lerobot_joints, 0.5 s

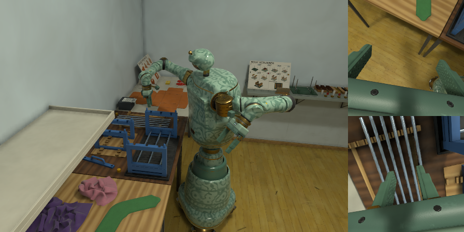R joints 125 73 -117 126 -109 104 -134, 364 -315 196, -13 7 -99, 48 88 0, 36. L joints 87 147 -64 130 139 -70 -9, 243 526 343, 63 0 -78, -18 -97 -15, 110. Torso joints 290. Base. Camera 815 1396 1004, -31 -83 -46, -94 34 2
{"right_j1.pos": 125.2, "right_j2.pos": 73.4, "right_j3.pos": -116.6, "right_j4.pos": 126.1, "right_j5.pos": -109.4, "right_j6.pos": 103.8, "right_j7.pos": -133.8, "right_grip.pos": 33, "left_j1.pos": 86.6, "left_j2.pos": 146.5, "left_j3.pos": -63.6, "left_j4.pos": 129.7, "left_j5.pos": 139.3, "left_j6.pos": -69.9, "left_j7.pos": -9.2, "left_grip.pos": 100, "t1.pos": 290.4, "forward.pos": 0.0, "left.pos": 0.0, "turn_left.pos": 0.0}

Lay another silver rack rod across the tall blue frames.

{"right_j1.pos": 116.8, "right_j2.pos": 83.4, "right_j3.pos": -122.5, "right_j4.pos": 119.3, "right_j5.pos": -120.7, "right_j6.pos": 91.9, "right_j7.pos": -143.5, "right_grip.pos": 33, "left_j1.pos": 86.5, "left_j2.pos": 146.6, "left_j3.pos": -63.6, "left_j4.pos": 129.8, "left_j5.pos": 139.2, "left_j6.pos": -69.9, "left_j7.pos": -9.2, "left_grip.pos": 100, "t1.pos": 290.4, "forward.pos": 0.0, "left.pos": 0.0, "turn_left.pos": 0.0}
